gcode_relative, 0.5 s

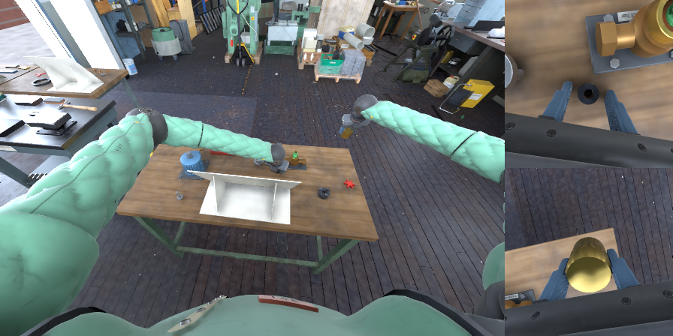R 901 -550 1026, 35 -13 -93, -16 -98 8, 53. L 784 -177 866, 32 -19 -93, -50 -86 0, 48. Head -3 49. Camera 146 -11 1635, 65 -3 -76, -5 -100 0

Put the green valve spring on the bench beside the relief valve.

T1 G91 G1 X0.1 Y0.2 Z0.0 A0.0 B0.0 C0.0 S41.8
T2 G91 G1 X1.0 Y-1.9 Z43.0 A0.0 B0.0 C-0.5 S48.3
